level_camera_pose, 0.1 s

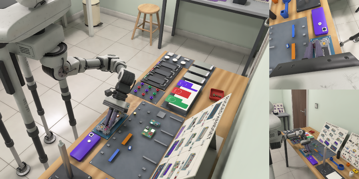R -93 817 706, -34 71 -62, -87 1 49, 11. Base. Camera 870, 2 65 76, 100 -3 0
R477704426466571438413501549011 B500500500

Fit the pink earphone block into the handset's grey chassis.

R473706426463570439414500552000
